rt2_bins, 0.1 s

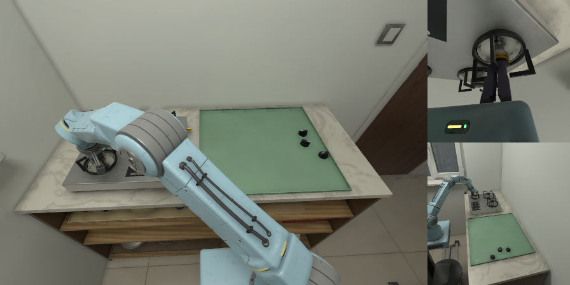R 472 576 1004, 24 23 -94, -70 71 0, 4. Base. Camera 20 181 1541, 68 -4 -73, -5 -100 0

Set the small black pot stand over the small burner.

0 128 128 125 128 128 127 255 128 128 128
